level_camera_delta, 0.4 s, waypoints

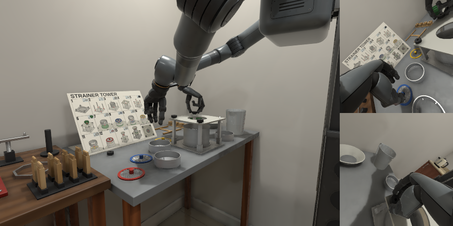R 135 150 1070, 1 100 0, 100 -1 -9, 26, tips 17 25 123, 25 68 125, 6 68 125, -13 40 66. L -51 146 767, 0 100 -3, 53 -2 -85, 38, tips 17 -19 124, 26 -74 124, 6 -74 124, -13 -40 66. Base. Camera 312, 0 15 99, 100 0 0

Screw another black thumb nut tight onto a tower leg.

R501502500500559500482t501511497i500495499m500493498r500500498 L501500500t500500500i500500500m500500500r500500500 B500500500
